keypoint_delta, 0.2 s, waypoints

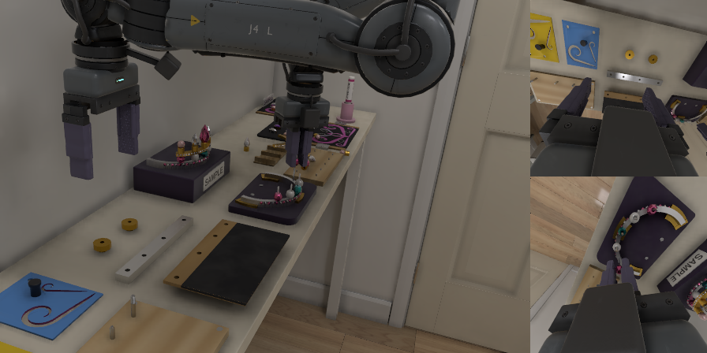R 90 352 945, 0 100 -1, -93 -1 -36, 14. L -197 256 648, 0 100 0, 33 0 94, 94. Base. Camera 1247, 3 38 92, 100 -8 0

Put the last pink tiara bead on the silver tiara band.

R500501500488499495513499505 L500500500
